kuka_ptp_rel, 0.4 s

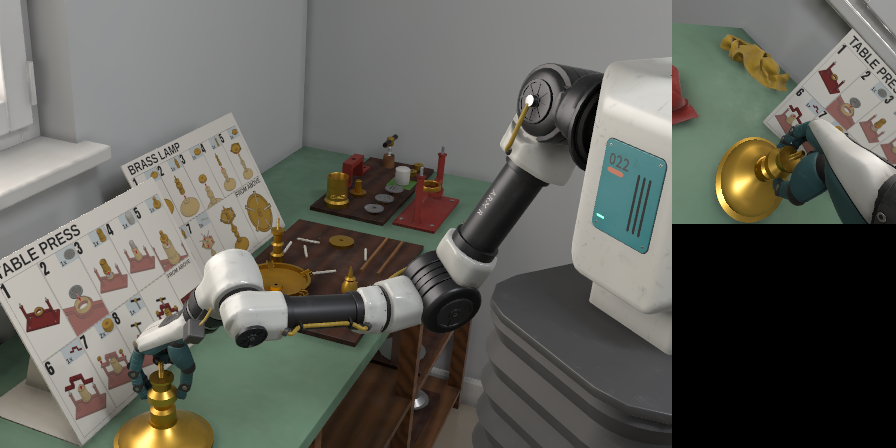R joints 11 17 87 -7 -69 41, 492 -406 94, 0 1 -100, 77 -63 0, 36, tips 9 22 124, 25 74 126, 7 73 125, -10 40 59, -21 40 54. Torso joints 443. Base. Camera 737 586 834, -42 -81 -41, -90 44 5

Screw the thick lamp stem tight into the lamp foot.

PTP_REL {A1 -2.68, A2 4.92, A3 3.34, A4 13.06, A5 5.24, A6 -14.85}
GRIP(21.5)
SET_thumb({thumb_x 0.8, thumb_y 0.2, thumb_z 0.3})
SET_middle({middle_x -0.6, middle_y 2.5, middle_z 0.8})
SET_ring({ring_x 0.2, ring_y 0.8, ring_z -2.4})
SET_little({little_x -0.4, little_y 1.1, little_z -3.0})
